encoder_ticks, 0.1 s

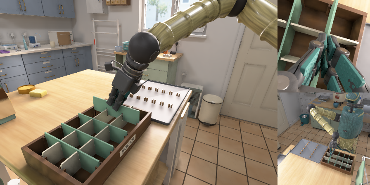R joints 126 26 61 113 87 61 81, 737 18 965, 47 5 -88, 11 -99 0, 3. Torso joints 512. Camera 401 371 1226, 50 -76 -41, -83 -56 3
3484,2340,2739,3333,3040,2737,2965,3,512

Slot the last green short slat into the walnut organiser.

3478,2340,2739,3328,3047,2736,2958,0,512
